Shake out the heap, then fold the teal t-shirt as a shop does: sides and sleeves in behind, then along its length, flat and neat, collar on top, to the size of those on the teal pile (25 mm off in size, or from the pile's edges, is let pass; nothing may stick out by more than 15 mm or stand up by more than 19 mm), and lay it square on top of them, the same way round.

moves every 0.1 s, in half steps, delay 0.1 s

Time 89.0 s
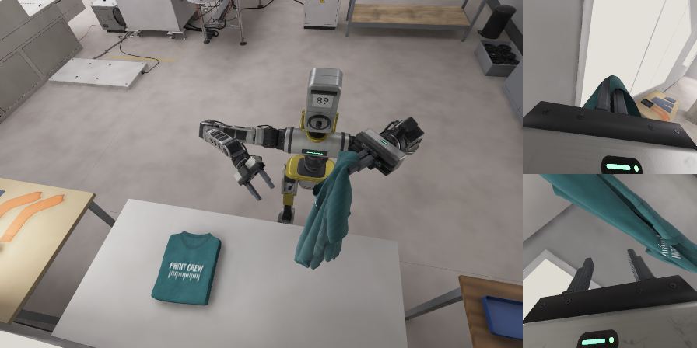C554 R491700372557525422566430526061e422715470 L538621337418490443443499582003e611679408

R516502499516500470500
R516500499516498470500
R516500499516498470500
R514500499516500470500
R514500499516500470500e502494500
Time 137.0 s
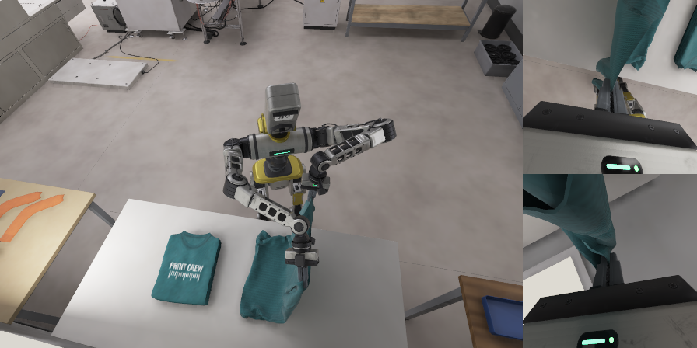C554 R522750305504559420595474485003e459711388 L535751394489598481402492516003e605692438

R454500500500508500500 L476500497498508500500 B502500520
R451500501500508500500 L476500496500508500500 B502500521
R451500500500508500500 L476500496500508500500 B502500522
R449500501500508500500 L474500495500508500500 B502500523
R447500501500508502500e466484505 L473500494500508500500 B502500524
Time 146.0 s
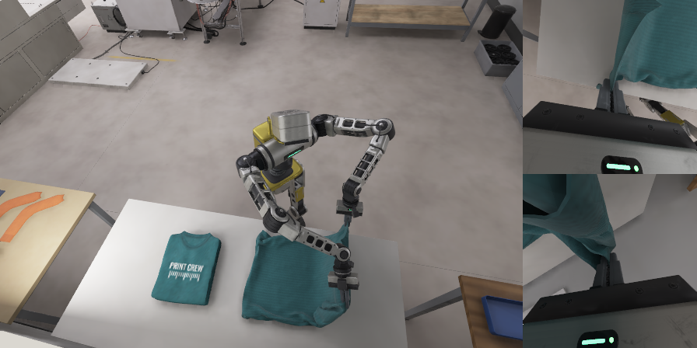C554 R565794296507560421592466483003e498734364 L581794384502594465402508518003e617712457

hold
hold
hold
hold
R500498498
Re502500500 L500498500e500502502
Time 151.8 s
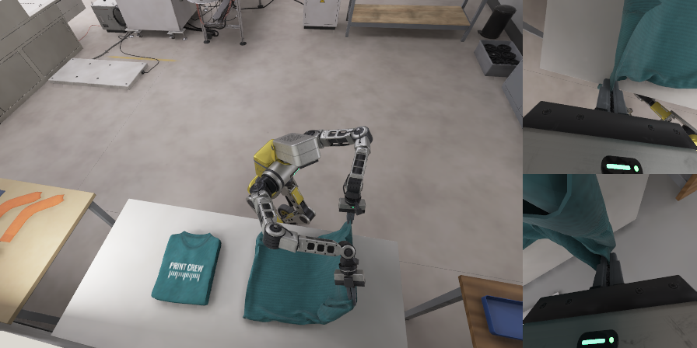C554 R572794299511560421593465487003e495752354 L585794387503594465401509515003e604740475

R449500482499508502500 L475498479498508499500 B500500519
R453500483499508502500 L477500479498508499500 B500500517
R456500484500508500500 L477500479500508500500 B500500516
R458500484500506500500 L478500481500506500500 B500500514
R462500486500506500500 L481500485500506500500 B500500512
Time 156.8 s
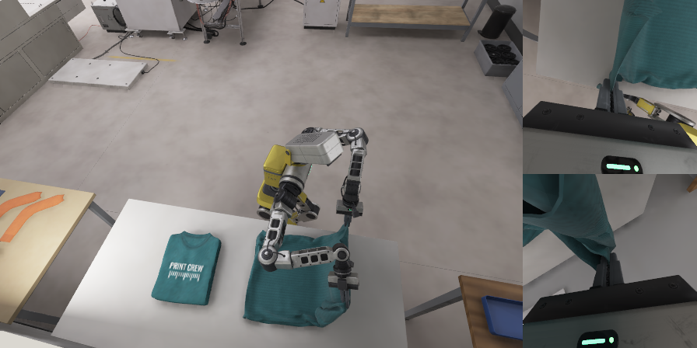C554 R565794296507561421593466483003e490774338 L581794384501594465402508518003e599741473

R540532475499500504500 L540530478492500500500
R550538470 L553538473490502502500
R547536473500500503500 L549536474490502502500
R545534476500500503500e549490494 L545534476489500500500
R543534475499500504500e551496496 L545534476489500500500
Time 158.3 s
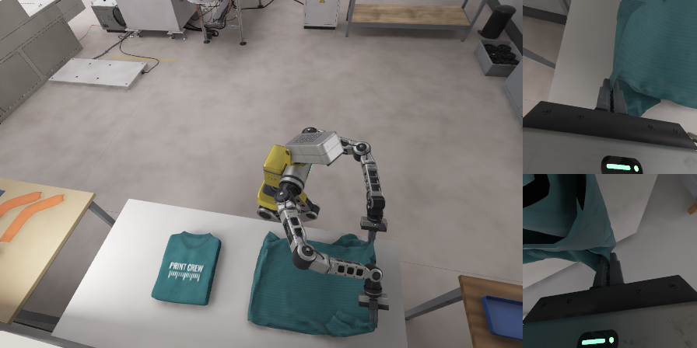C554 R596817282501559419595474482003e526768339 L612818370496583444402508518003e610766472

R532522495500500503500 L531522493
R531522493500500503500 L531522493497500503500
R529520492497500503500 L531520493496500504500
R528520493497500503500 L530522495496500504500
R528520493 L527520495496500504500
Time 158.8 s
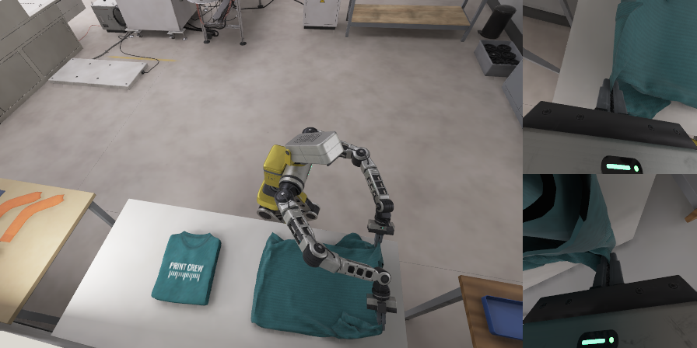C554 R605823280499558419596477482003e538771342 L621824368492581442402504518003e610774470

R527518495499500501500 L527518495496500504500
R527516495499500504500 L527516495496500504500
R523514496 L523514496497500503500
R513510498 L513510498499500501500
hold
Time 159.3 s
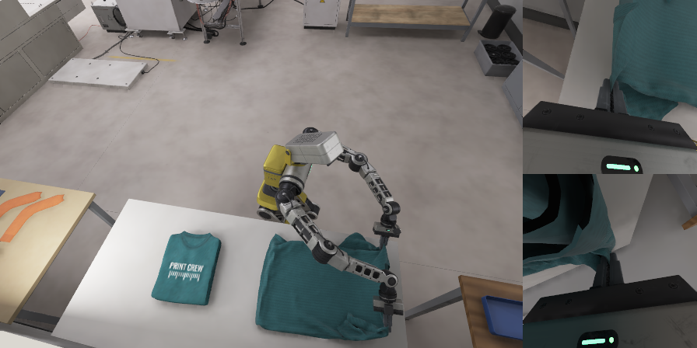C554 R612828279497558418596479482003e548775347 L628829367489579440402500519003e607781467

hold
L501498501
hold
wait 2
E490493
E466479
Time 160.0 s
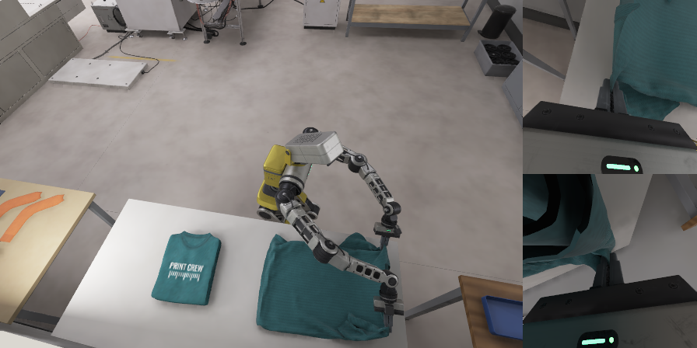C554 R612828279497558418596479482003e549776347 L629829367489579440402500519003e607781466

E439463
E425455
E433460
R501500498
hold
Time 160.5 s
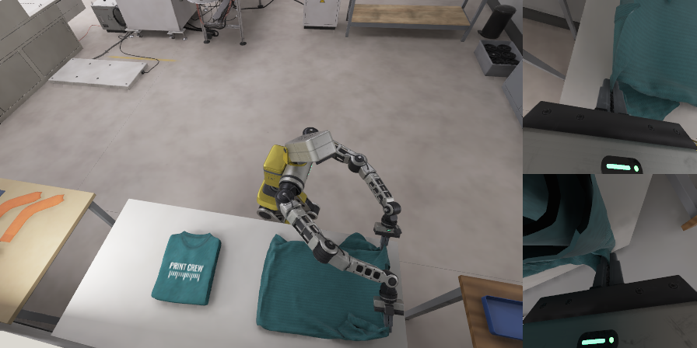C554 R612828279497558418596479482003e549776347 L629829367489579440402500519003e607781466

hold
hold
hold
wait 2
R500514500503500503500 L503520499497500501500
R503528499506500507500 L504538500494500499500
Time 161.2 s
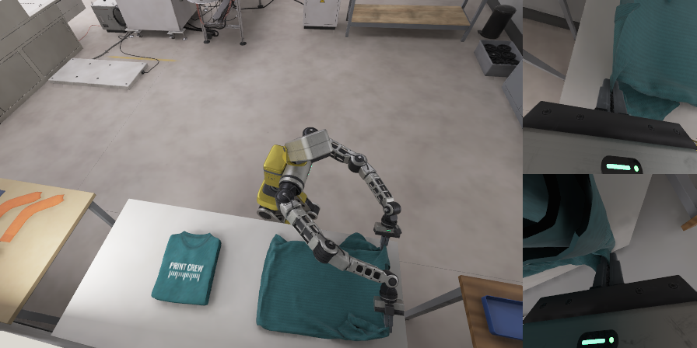C554 R612828279497558418596479482003e549776347 L629829367489579440402500519003e607781466

R504534500509498508500 L504544500494500499500
R504530502509498508500 L504538502494500498500
R502524501510500507500 L502532501494500499500
R502522501509500508500 L504526500494500499500
R500516500509498508500 L504518500494500499500
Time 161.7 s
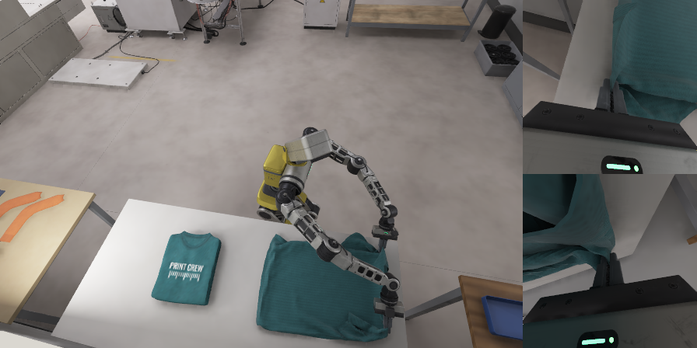C554 R613836279494564423597487481003e554781350 L629839367489576436402502519003e608788468

R500510500508500506530 L503510499494500499530
R499504502505500504500
L498502499498500499500
hold
hold
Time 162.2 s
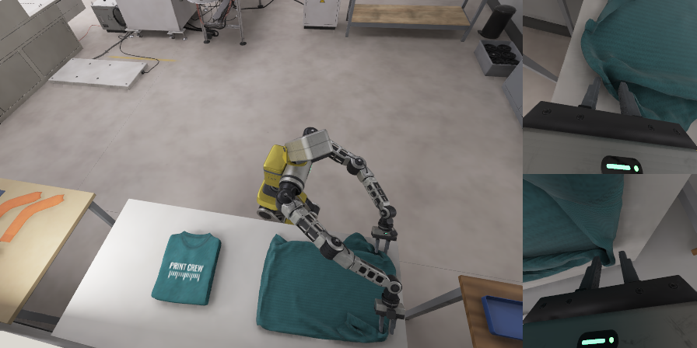C554 R613838279491568427598493481033e557784353 L630842366489573432402503519033e608791469

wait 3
R500498500 L502498501
R504490502 L503490503
R507480505 L504480506
R508464512 L506466511
R511454516 L509456515
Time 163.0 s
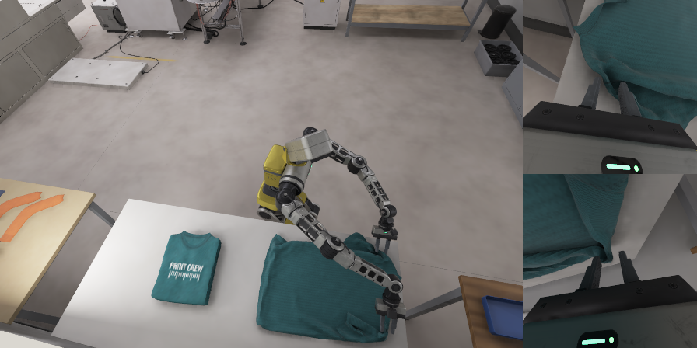C554 R614836279491567427598493481033e557782353 L630840367490573432402503519033e609789470

R510450517 L510450517
R510454522503500499522 L507454518502500501522
R506460522507500499500 L506460522504500500500
R502466525511500500500 L504462526509500500500
R499466528513500499500 L504466532512500498500
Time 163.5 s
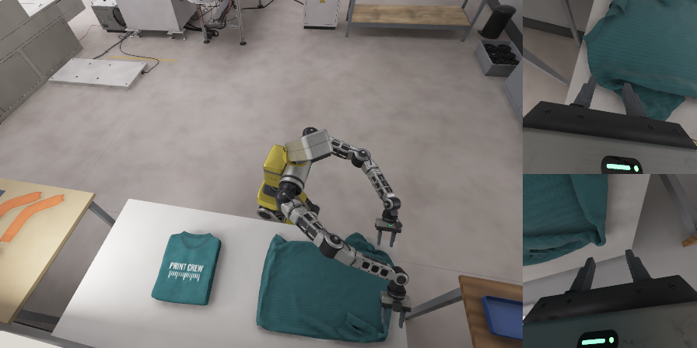C554 R616824285491569428598493481055e555774352 L632828372490574433402503519055e614782476

R497466532513500499500 L503466534512500498500
R495468533513500499500 L501466538512500498500
R495470537513500499500 L502466540512500498500
R491468540513500499500 L501468544512500498500
R489468541513500499500 L499468548513500499500
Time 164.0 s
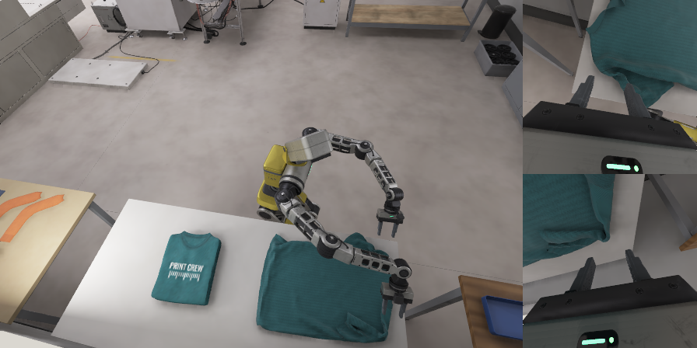C554 R615815293492577437598495481055e551768349 L633818382491581442402503519055e617772483

R485470544514500497500 L499468552513500499500
R484470547514500497500 L500466555512500498500e508462538
R481470549513500499500 L499466558512500498500e506458537
R480470552513500499500 L496466559512500498500
R477472553513500499500 L496470564513500499500
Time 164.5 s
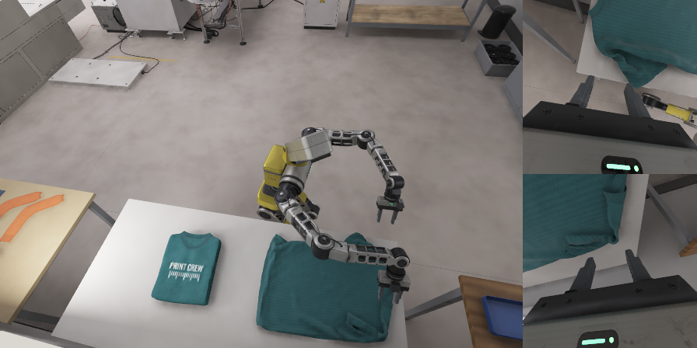C554 R611806306493585447598496481055e544762346 L633809396493587451402502518055e619762493

R475472557513500499500e470476494 L495468567513502499500
R474472561513500499500e470478494 L495468572512502498500
R471470562513500499500 L493468576512500498500
R468472565513500499500 L495470578513500499500
R466474568515500500500 L494470580513500499500
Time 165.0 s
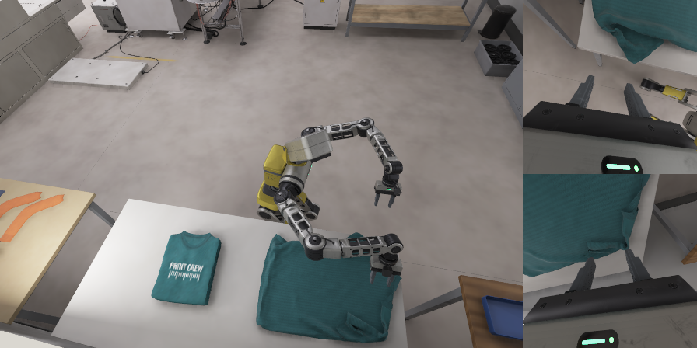C554 R604798321495590458598497481055e535757344 L631801415494592461402502519055e620754507

R464474569515500500500 L492470584512500498500
R462474573513500499500e468482497 L491470587512500498500
R460474577513500499500e469474502 L491470592513500501500
R460476578513500499500e468470504 L490470594513500499500
R457476579515500500500e468474504 L491472596512500498500
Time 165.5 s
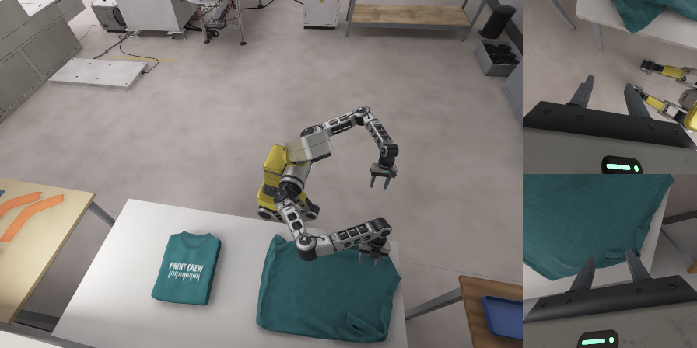C554 R594791341496595469598498481055e527753343 L629792438495596471402501519055e617749524

R454476582515500500500e467472505 L488472599512500498500
R452478586515500500500e470478504 L488474604513500499500
R454480582513500499500e475486502 L488476599513500499500
R470488550509500500500 L493486562
R490496518 L498494521
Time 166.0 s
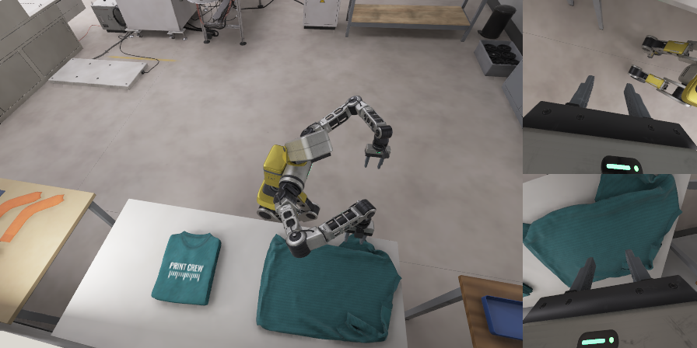C554 R581785363497598481598500481055e519747344 L626785465497598482402500518055e611747543

hold
L501500498
hold
hold
B500500505
